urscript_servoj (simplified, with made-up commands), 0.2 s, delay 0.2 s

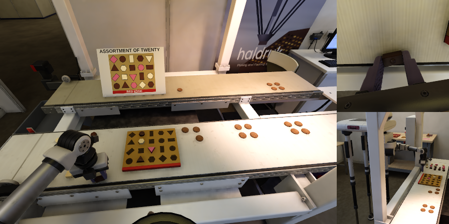R joints -104 83 94 127 97 91 144, 532 247 21, 0 0 -100, 23 -97 0, 33. Torso joints 606. Base. Head -4 42. Camera 253 -6 604, 74 -5 -67, -7 -100 0
servoj([-1.8159, 1.4511, 1.6326, 2.2121, 1.6990, 1.5939, 2.5145])
rq_move(179)
set_torso([0.606])
set_base([0.000, 0.000, 0.0000])
set_head([-0.0676, 0.7389])

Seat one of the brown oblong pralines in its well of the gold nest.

servoj([-1.7823, 1.4898, 1.5630, 2.2228, 1.6251, 1.6269, 2.4739])
rq_move(189)
set_base([0.000, 0.000, 0.0001])
set_head([-0.0676, 0.7415])
